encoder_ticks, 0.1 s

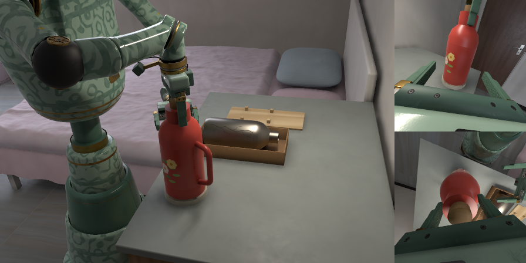R joints 77 38 -89 111 109 -104 72, 402 -146 262, 0 0 -100, -55 83 0, 79. L joints 27 35 -85 89 -135 -34 5, 339 -7 148, 41 -91 -1, -91 -41 0, 110. Torso joints 481. Base. Camera 736 -975 729, -28 81 -51, 95 29 -7
2929,2485,1032,3306,3284,867,2862,79,2352,2446,1083,3056,508,1662,2107,110,481,0,0,2048

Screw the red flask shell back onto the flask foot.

2901,2483,1064,3308,3281,832,2541,79,2352,2446,1083,3056,508,1661,2107,110,481,0,0,2048
